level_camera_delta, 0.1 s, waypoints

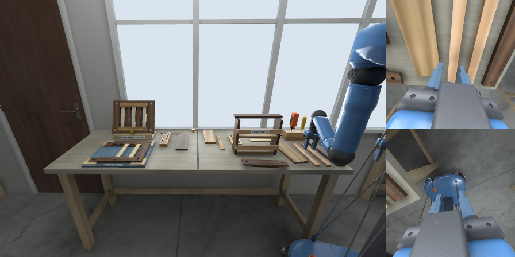R 1108 565 884, 0 100 1, 95 0 -30, 40. L 771 565 1030, 0 100 3, 99 0 -12, 38. Base. Camera 648, 0 38 92, 100 0 0

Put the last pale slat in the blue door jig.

R500500501499500499500 L455499572509447502501 B500501500
